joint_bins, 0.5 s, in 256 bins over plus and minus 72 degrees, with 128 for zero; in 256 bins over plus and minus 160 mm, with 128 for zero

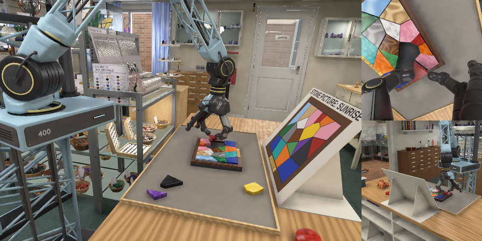R joints -26 36 19 109 -16 39 -106, 521 413 52, -3 0 -100, -94 34 3, 28, tips 0 -28 158, 30 113 166, 0 23 160, -30 113 166. Torso joints 527. Camera 797 -408 383, -44 85 -30, 88 47 4

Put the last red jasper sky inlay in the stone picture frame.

127 128 128 128 127 127 129 21 128 128 128 128 128 128 128 128 128 128 128 128 128
